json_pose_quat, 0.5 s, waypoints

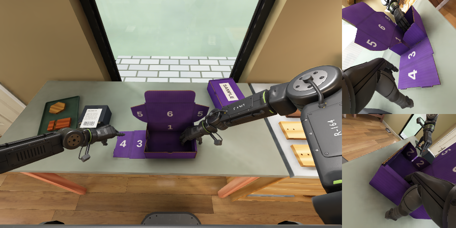R 452 -97 877, 1 -5 -100, 2 100 -5, 70, tips 13 -2 104, 17 81 105, 3 81 105, -10 81 102, -23 82 89. L 458 265 904, 25 -2 -97, -50 85 -14, 53, tips 13 5 104, 12 -83 106, 5 -37 63, -8 -34 56, -18 -33 50. Base. Head 0 52. Camera 128 1 1520, 61 0 -79, 0 -100 0
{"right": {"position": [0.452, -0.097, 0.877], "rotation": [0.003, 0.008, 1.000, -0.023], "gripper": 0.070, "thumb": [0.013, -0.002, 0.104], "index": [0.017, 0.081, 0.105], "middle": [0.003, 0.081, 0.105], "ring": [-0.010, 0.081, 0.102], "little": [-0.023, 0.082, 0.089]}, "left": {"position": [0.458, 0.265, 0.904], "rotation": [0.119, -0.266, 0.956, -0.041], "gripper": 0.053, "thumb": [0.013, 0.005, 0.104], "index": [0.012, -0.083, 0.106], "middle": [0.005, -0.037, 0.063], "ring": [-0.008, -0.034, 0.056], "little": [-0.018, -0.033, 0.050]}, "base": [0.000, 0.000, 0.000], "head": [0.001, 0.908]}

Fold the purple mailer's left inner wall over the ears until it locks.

{"right": {"position": [0.451, -0.097, 0.868], "rotation": [0.000, 0.006, 0.999, -0.032], "gripper": 0.071, "middle": [0.004, 0.082, 0.106]}, "left": {"position": [0.459, 0.264, 0.889], "gripper": 0.026, "thumb": [0.013, -0.011, 0.093], "index": [0.013, -0.068, 0.094], "middle": [0.005, -0.037, 0.062], "ring": [-0.008, -0.034, 0.055], "little": [-0.017, -0.033, 0.050]}}
